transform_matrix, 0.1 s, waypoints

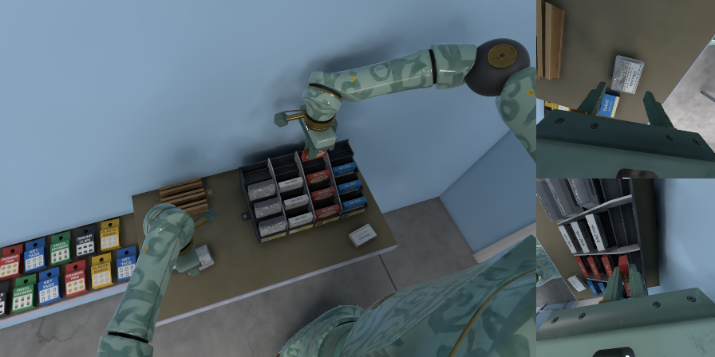R 520 -83 157, -1 0 -100, 97 -24 -1, 13. L 465 299 62, 1 0 -100, -100 8 -1, 66. Base. Camera 183 276 869, 40 -28 -87, -53 -85 3
right matrix: 0.237 0.971 -0.008 0.520 0.971 -0.237 0.004 -0.083 0.002 -0.009 -1.000 0.157; gripper: 0.013
left matrix: -0.084 -0.996 0.006 0.465 -0.996 0.084 -0.004 0.299 0.003 -0.006 -1.000 0.062; gripper: 0.066
base: 0.000 0.000 0.000

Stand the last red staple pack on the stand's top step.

right matrix: 0.248 0.969 -0.009 0.517 0.969 -0.248 0.009 -0.087 0.006 -0.011 -1.000 0.144; gripper: 0.011
left matrix: -0.093 -0.996 0.000 0.465 -0.996 0.093 -0.007 0.299 0.007 0.000 -1.000 0.035
